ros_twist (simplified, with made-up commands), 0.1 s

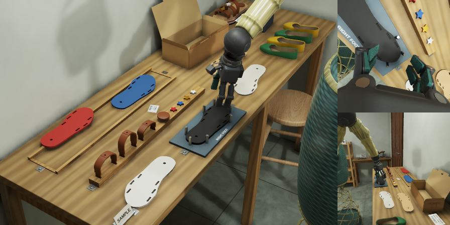R 540 -260 85, 20 -4 -98, 52 -84 14, 81. Base. Camera 41 1175 1080, 36 -73 -58, -90 -44 0

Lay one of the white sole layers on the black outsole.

twist: {linear: {x: -0.012, y: -0.150, z: 0.007}, angular: {x: 0.26, y: -0.33, z: -1.09}}
gripper: {position: 0.081}
cmd_vel: {linear: {x: 0.000, y: 0.000}, angular: {z: 0.00}}
